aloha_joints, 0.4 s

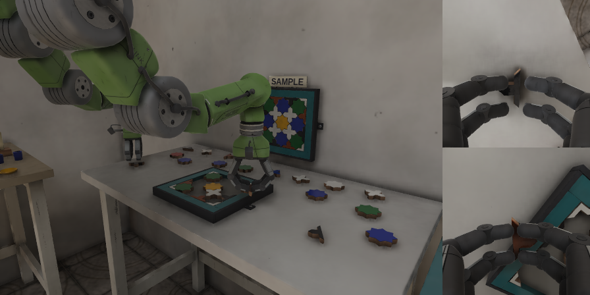R joints -7 0 28 70 139 120 20, 495 -147 59, 0 0 -100, -59 81 0, 3, tips 18 -10 130, 18 9 130, -18 9 131, -18 -10 131. L joints 30 14 18 55 34 -107 -121, 487 428 24, 0 -1 -100, 58 81 -1, 17, tips 18 16 130, 18 -17 130, -18 -16 130, -18 16 130. Torso joints 843. Base. Camera -76 -592 362, 70 67 -25, 69 -72 -1
[0.518, 0.251, 0.318, 0.966, 0.597, -1.863, -2.119, 0.14, 0.018, 0.016, 0.130, 0.018, -0.017, 0.130, -0.018, -0.016, 0.130, -0.018, 0.016, 0.130, -0.123, -0.004, 0.483, 1.218, 2.421, 2.099, 0.347, 0.02, 0.018, -0.010, 0.130, 0.018, 0.009, 0.130, -0.018, 0.009, 0.131, -0.018, -0.010, 0.131, 0.843, 0.000, 0.000, 0.000]

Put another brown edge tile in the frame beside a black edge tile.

[0.516, 0.247, 0.319, 0.970, 0.594, -1.863, -2.118, 0.14, 0.018, 0.017, 0.130, 0.018, -0.017, 0.130, -0.018, -0.016, 0.130, -0.018, 0.017, 0.130, -0.219, 0.199, 0.340, 1.100, 2.475, 2.006, 0.988, 0.00, 0.018, -0.005, 0.127, 0.018, 0.000, 0.125, -0.018, -0.001, 0.125, -0.018, 0.001, 0.124, 0.843, 0.000, 0.000, 0.000]
